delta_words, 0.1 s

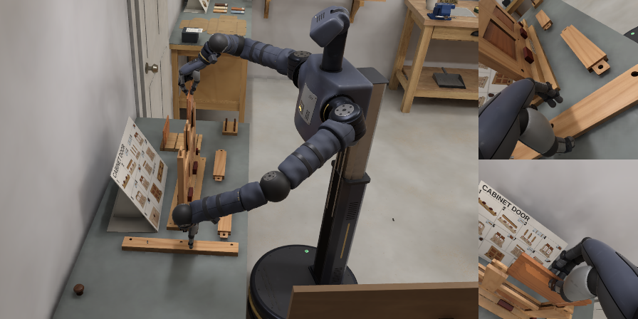R -155 840 1681, -2 100 -3, -100 -2 -4, 1, tips 15 38 124, 24 54 125, 5 53 126, -10 43 56, -22 42 51. L -112 1209 1256, 0 100 -1, -3 -1 -100, 59, tips 15 -10 124, 24 -83 125, 7 -84 126, -10 -40 66, -21 -39 60. Base. Camera 1268, 3 56 82, 100 -5 0

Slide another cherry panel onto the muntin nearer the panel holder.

R down 3 tipaway 0 close 1t502521492i497491496m500489494r500500500l501500500 L right 0 open 1t500500500i500500500m500500500r500500500l500500500 B500500500
